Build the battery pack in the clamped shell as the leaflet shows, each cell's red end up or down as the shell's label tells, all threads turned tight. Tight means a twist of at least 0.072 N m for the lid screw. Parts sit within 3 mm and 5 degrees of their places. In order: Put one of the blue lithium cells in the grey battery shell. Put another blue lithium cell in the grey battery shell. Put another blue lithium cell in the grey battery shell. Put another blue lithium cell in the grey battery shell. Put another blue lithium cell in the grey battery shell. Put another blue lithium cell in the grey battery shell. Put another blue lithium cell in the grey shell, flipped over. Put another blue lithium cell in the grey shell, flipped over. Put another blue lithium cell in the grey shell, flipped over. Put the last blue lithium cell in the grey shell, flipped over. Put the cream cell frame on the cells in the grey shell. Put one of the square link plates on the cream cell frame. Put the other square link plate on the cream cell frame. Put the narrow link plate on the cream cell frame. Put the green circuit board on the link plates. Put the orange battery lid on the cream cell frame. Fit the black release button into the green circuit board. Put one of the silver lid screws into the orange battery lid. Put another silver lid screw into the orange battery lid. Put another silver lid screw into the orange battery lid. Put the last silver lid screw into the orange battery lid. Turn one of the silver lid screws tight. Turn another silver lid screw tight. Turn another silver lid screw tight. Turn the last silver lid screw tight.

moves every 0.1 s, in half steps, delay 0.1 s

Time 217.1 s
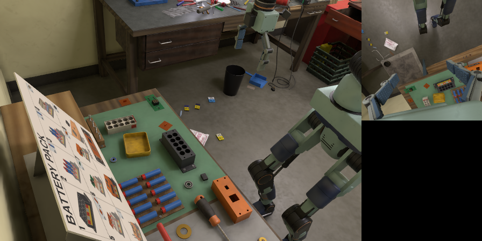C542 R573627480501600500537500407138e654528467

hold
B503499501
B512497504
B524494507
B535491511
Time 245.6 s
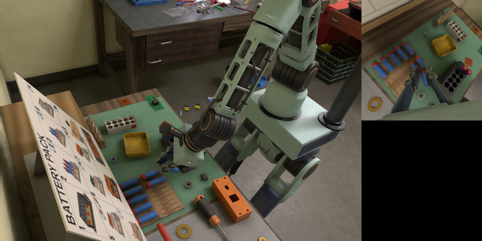C542 R505673399451581532509468594017e570541410

R522468545518542557500
R522466550519544559500
R523466547518542557500
R524466549517542556500
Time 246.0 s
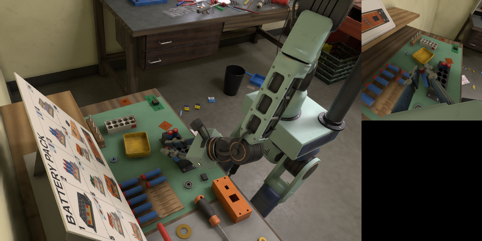C542 R509666408437556554545470584017e576546399

R524466549518542557500
R526468548518540557500
R525472546516538554500
R520496535511530540500
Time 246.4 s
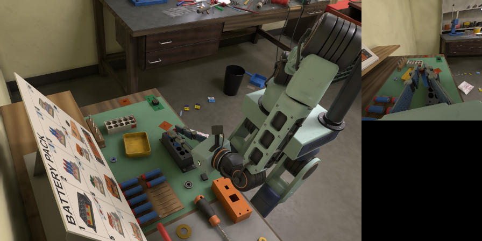C542 R515658419442518579579491560017e579563380

R512522523507520526500
R505532511504510514500
R503528505
R501516502
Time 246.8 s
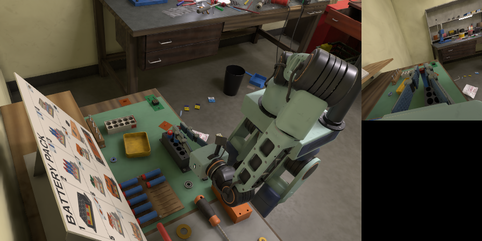C542 R516663423448507585585500552017e577575373

R500506500
hold
hold
R500502500
R498506501
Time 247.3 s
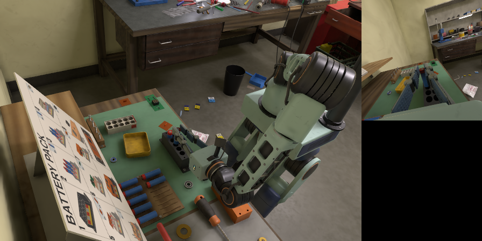C542 R516664423448508585585500552017e577575373

R498510501
R500512500
R500514500
R500514500
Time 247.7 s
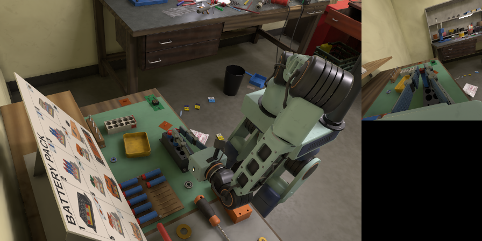C542 R516667423448508585585500552017e576578372

R500514500
R500510500
R500506500
hold
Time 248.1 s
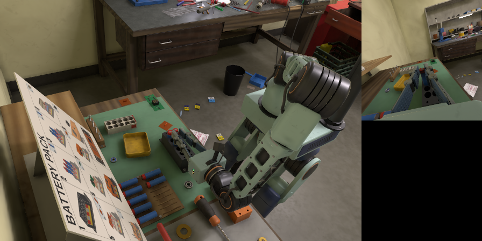C542 R516669423448508585585500552017e576579371

hold
hold
R500506500
R500516500
R500528500
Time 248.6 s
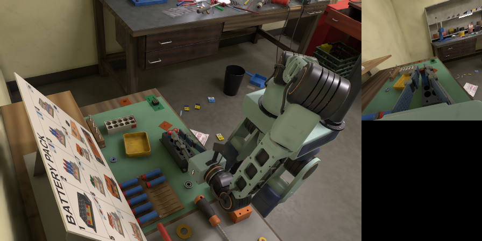C542 R516670423448508585585500552017e576580371

R500532500
R500528500
R500520500498500501500
R500510500
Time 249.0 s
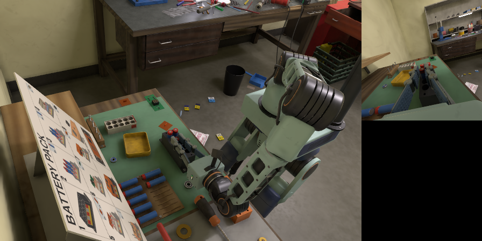C542 R516676423448508585585500552017e574586369

hold
hold
R500500500500500500510
R500500500500500500507
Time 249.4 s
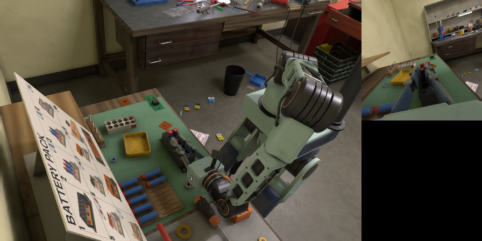C542 R516677423448508585585500552017e574587369

hold
hold
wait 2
R500486500
R499472498501500497496
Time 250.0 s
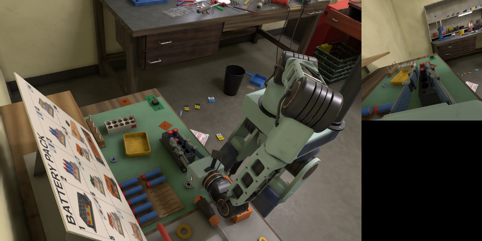C542 R516677423448508585585500552024e574586369

R492466491497492488500
R484468482494480475500
R477484472489470460500
R472504463487462449500
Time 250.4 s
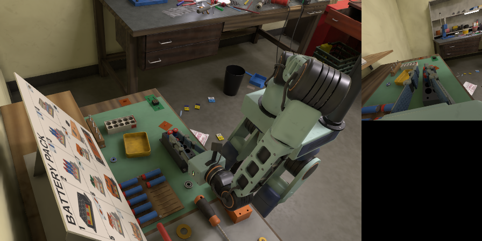C542 R514670420442518579579491560020e576570376

R469516458485458443500
R469518456484454441500
R469518456484456441500
R470518457484456441500
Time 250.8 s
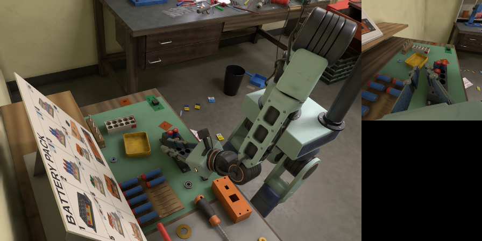C542 R508673411435553555547471583020e573552393

R469516458484456441500
R472514461485456443500
R472514461484458446500
R472514463485462450500
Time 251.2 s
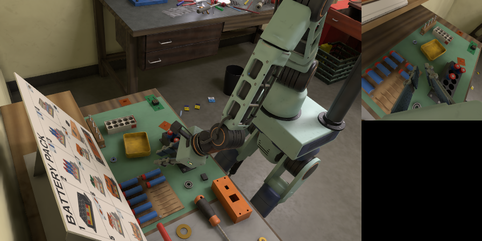C542 R502677402451582530505468595020e565543412

R473512465485464450500
R476514466485464450500
R476514466486464452500
R478514469485466455500
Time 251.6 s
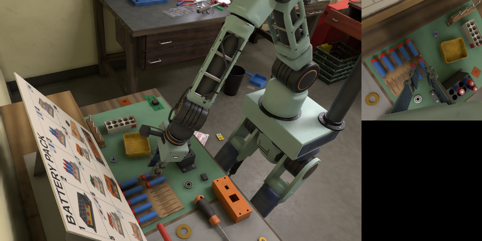C542 R496680395479597512470482594020e548546429

R483512473487472461500
R491510482492480472500
R497506488494488483500
R500502493496494490500
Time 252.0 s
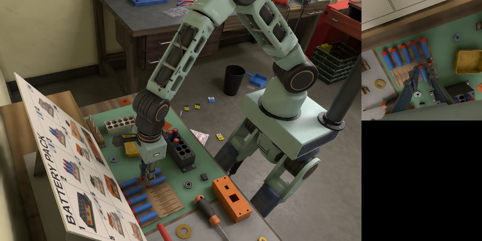C542 R493682389502600504450498587020e535556437

R500502500
R503502501500500500500
R501500502
R500502500
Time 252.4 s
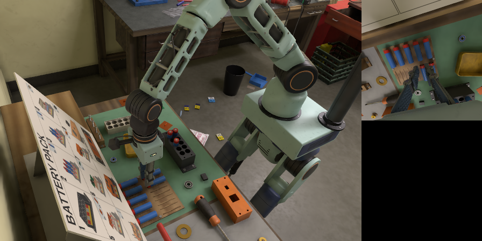C542 R493682389505600503449500586020e535556437

R500510500
R500520500
R500528500
R500532500
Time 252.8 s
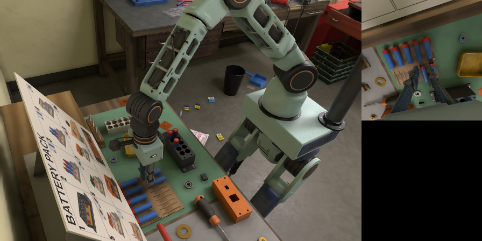C542 R493685389505600503449500586020e533558437

R500528500
R500520500
R500508500
R500502500
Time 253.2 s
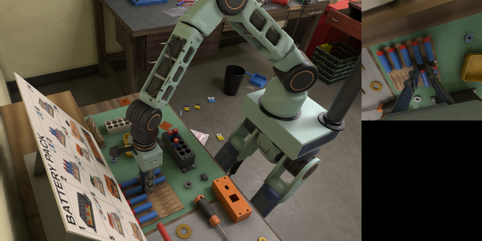C542 R493690389505600503449500586020e531560436

hold
R500500500500500500489
hold
hold
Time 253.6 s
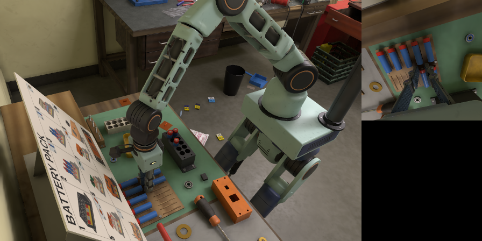C542 R493690389505600503449500586018e531560436

hold
hold
hold
R500488500
R501474502499502503500
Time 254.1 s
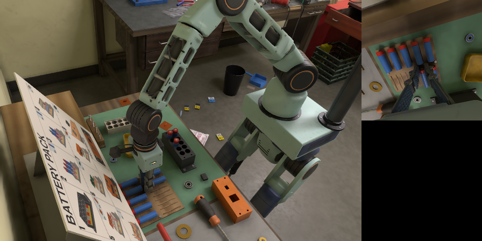C542 R493689389505600503449500586017e532560436

R506462510503508512500
R515458519508518523500
R523460528513528539500
R530462536515536550500
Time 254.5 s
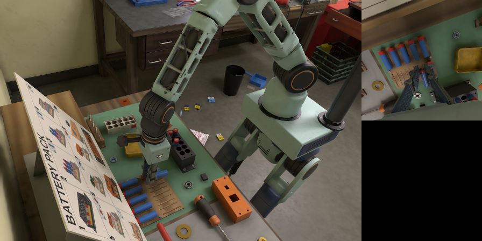C542 R496681393488599508461488592017e545548432

R534462538516538554500
R532462539514540552500
R531464537516540551500
R530464540517540553500
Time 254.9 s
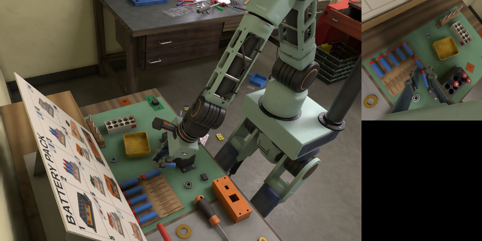C542 R503673402456586525497471596017e568539416

R531462542517542556500
R532462543516544559500
R532462543518542557500
R532460543518542557500
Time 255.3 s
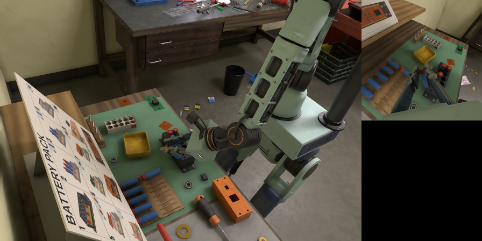C542 R509665411436559549539469587017e577543402

R535460544518542557500
R535460544519544559500
R534464542518544557500
R536468541517542556500
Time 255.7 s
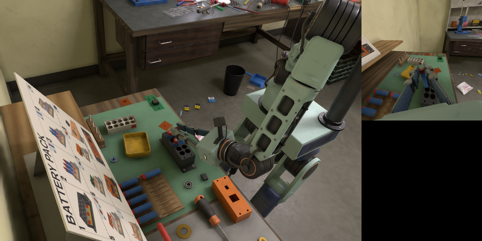C542 R517656420438524575574485566017e581556385

R529498534512532545500
R518542521507520526500
R508556512504510514500
R502544503
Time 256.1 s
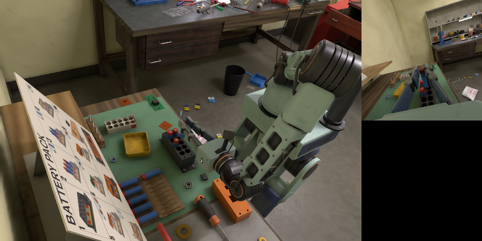C542 R521661425448504585585501552017e579574373

R501524502
hold
R500500500499500498500
hold
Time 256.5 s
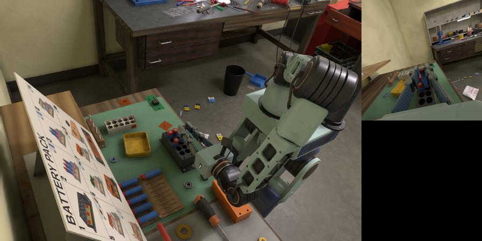C542 R521664426448505585585501552017e578576372

R500500500
R500502500
R500504500502500499500
R500508500
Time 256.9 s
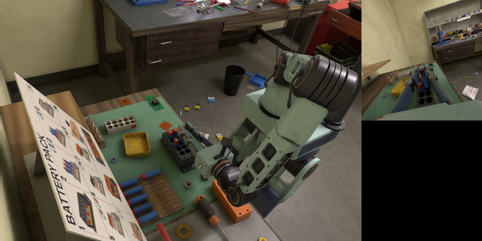C542 R521665426448505585586500552017e578576372

R500512500
R500514500
R500514500
R500512500
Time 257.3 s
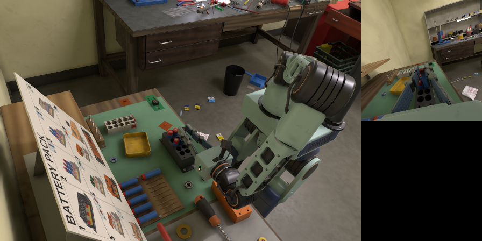C542 R521667426448504585586500552017e577579371

R500512500
R500508500
hold
hold
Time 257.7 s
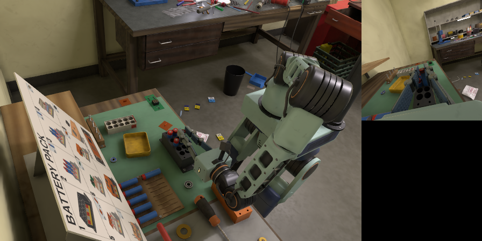C542 R521669426448505585586500552017e577581370

R500508500
R500518500
R500522500
R500520500
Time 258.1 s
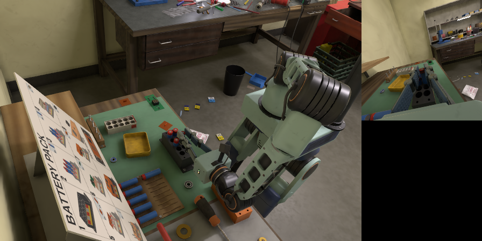C542 R521672426448505585586500552017e576584369

R500512500
hold
hold
hold
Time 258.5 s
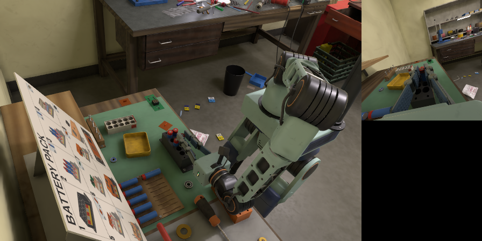C542 R521674426448505585586500552017e576585369

R500500500500500500510
R500500500500502500507
hold
R500500500500500500500
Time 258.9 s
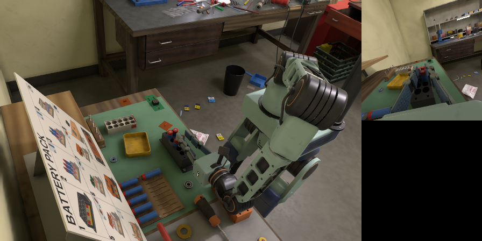C542 R521674426449505586586500551024e576585369

hold
hold
hold
R500488500
R499478498499498498496
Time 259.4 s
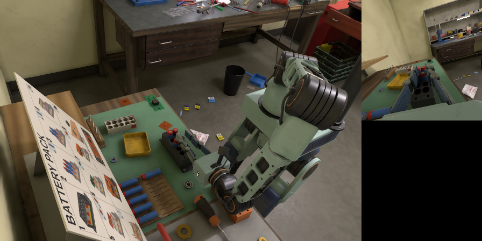C542 R521673426449505586586500551024e576584369

R492474491497490488500
R482476483494482475500
R472490478490474462500
R466506472488466451500
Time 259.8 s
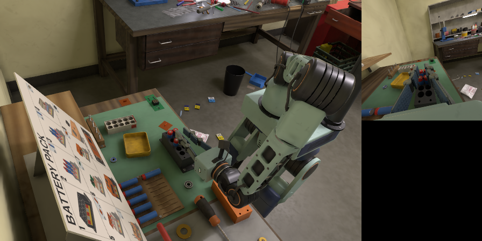C542 R519669424443512582582494557020e577575373

R462512467486462445500
R461512465484462446500
R461514465484462446500
R461514465484460446500
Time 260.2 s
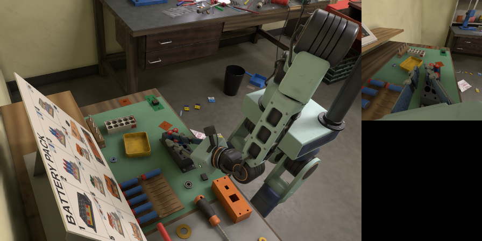C542 R510671416435547560553471580020e574552392

R462512467484460446500
R463512469484462446500
R463510469486462448500
R467510471486464452500
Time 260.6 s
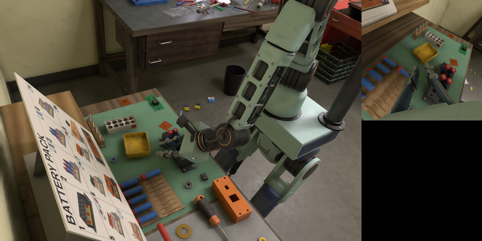C542 R502674409447577536515466593020e568542411

R467510471487466454500
R467510474487468454500
R467512474486466452500
R467512471487464449500
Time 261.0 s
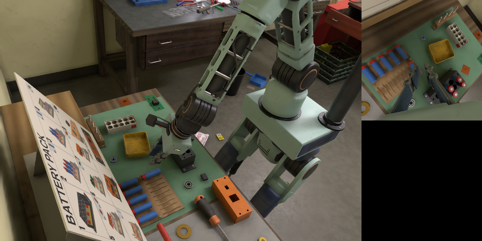C542 R496676403471594519481475595020e554542427

R469514470485464450500
R476514473485468455500
R484516482487476465500
R491520489493486481500e451544524
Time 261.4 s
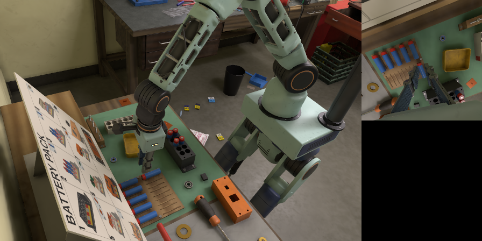C542 R489679397502600506453495588020e536554439

R497522495497494492500e473528513
hold
hold
R501500502
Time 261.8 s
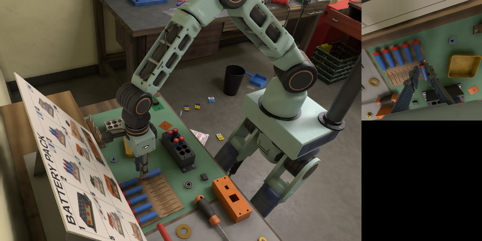C542 R489682396508600504449500586020e533558441

hold
hold
R500506500
R500516500
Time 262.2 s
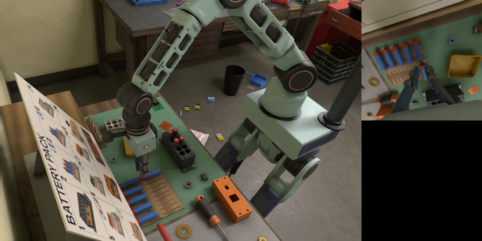C542 R489682396508600504449500586020e533558441

R500528500
R500534500
R500528500
R498520501
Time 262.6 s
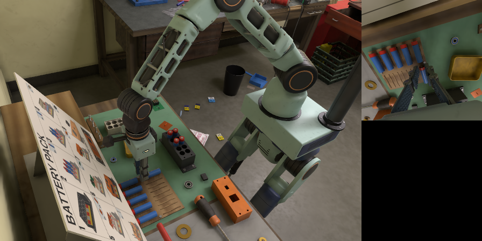C542 R489688396508600504449500586020e530561440

R500510500
hold
hold
R500500500500500500489
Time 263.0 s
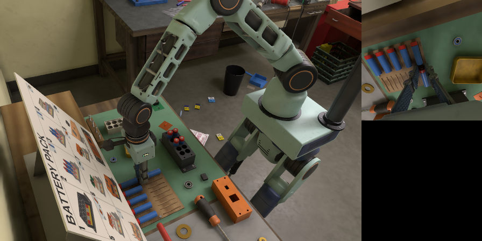C542 R489690396508600504449500586020e530562439

hold
hold
hold
hold
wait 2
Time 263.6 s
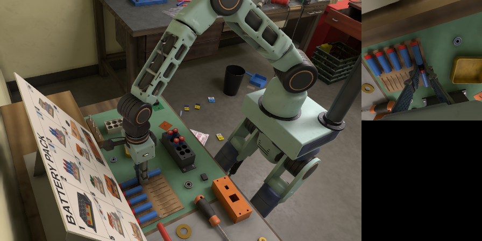C542 R489690396508600504449500586017e529562439

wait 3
R500486500
R500474500501502502500
R508464505503510512500
R517462508508518523500
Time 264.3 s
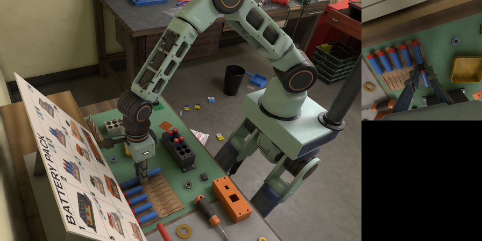C542 R489686396506600505451499587017e533558439

R526462512512526537500
R534466516515536550500
R537468517516538551500
R537468517515538550500
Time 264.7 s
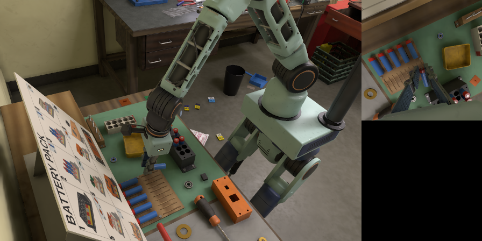C542 R494680399482598512470483594017e548546430

R535470518516538551500
R538468519517540553500
R538468519517542556500
R536468520517542556500
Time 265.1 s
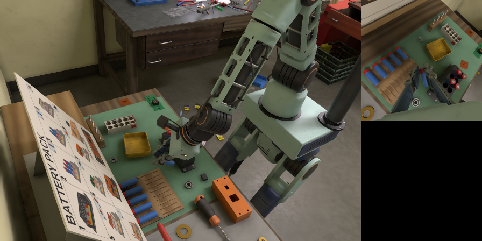C542 R502673403453583530506469595017e568541413

R537466521518542557500
R541466519518542557500
R541466519518542557500e520560416
R542468521517542556500
